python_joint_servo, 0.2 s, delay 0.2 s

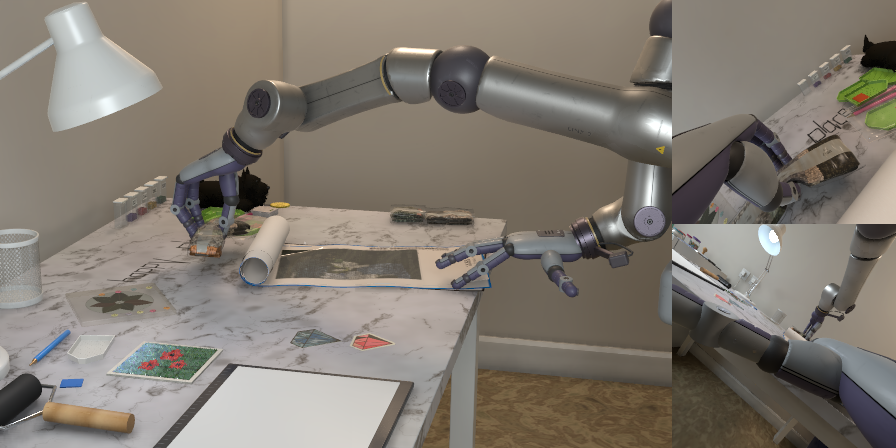R joints -67 79 113 31 -63 -11, 334 278 715, 35 32 -88, 66 59 47, 106, tips 134 1 35, 30 126 133, 5 158 122, -21 151 116. L joints 18 65 41 -35 30 25, 747 513 799, 8 -2 -100, -90 -43 -6, 23, tips 17 -28 138, 24 -66 138, 6 -67 138, -13 -62 134. Camera -645 1591 1284, 69 -68 -26, -70 -71 0
right.servo_j([-1.178, 1.370, 1.975, 0.545, -1.092, -0.188])
right.gripper.move(0.106)
right.move_thumb(0.134, 0.001, 0.035)
right.move_index(0.030, 0.126, 0.133)
right.move_middle(0.005, 0.158, 0.122)
right.move_ring(-0.021, 0.151, 0.116)
left.servo_j([0.307, 1.130, 0.718, -0.611, 0.519, 0.442])
left.gripper.move(0.023)
left.move_thumb(0.017, -0.028, 0.138)
left.move_index(0.024, -0.066, 0.138)
left.move_middle(0.006, -0.067, 0.138)
left.move_ring(-0.013, -0.062, 0.134)

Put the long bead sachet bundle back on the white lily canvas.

right.servo_j([-1.174, 1.371, 1.968, 0.550, -1.061, -0.203])
right.move_index(0.028, 0.115, 0.137)
left.servo_j([0.277, 0.925, 1.123, -0.993, 0.433, 0.880])
left.gripper.move(0.008)
left.move_thumb(0.016, -0.032, 0.137)
left.move_index(0.024, -0.065, 0.137)
left.move_middle(0.005, -0.066, 0.138)
left.move_ring(-0.013, -0.061, 0.134)
